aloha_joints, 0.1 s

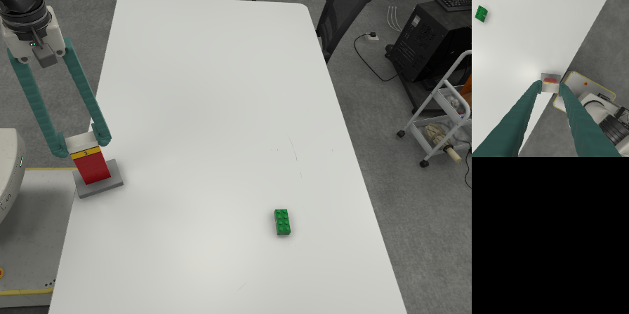R joints 12 -4 118 1 67 56, 531 -92 180, -1 3 -100, -93 -37 0, 63. Torso joints 178. Camera 786 -589 825, 12 56 -82, 99 -7 10
[0.212, -0.064, 2.059, 0.024, 1.167, 0.973, 0.33, 0.178]

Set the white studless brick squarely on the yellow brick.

[0.212, -0.067, 2.054, 0.023, 1.174, 0.974, 0.28, 0.177]
